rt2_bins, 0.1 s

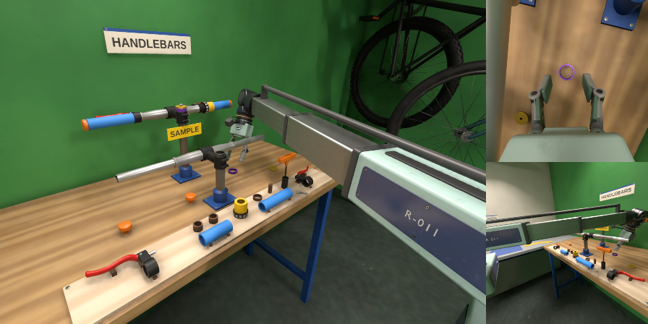R 865 -269 861, -10 39 -91, 97 25 0, 54. Base. Camera 212 314 1242, 65 -63 -42, -68 -73 3

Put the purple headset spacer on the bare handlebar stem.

0 127 131 121 128 128 128 110 128 128 128
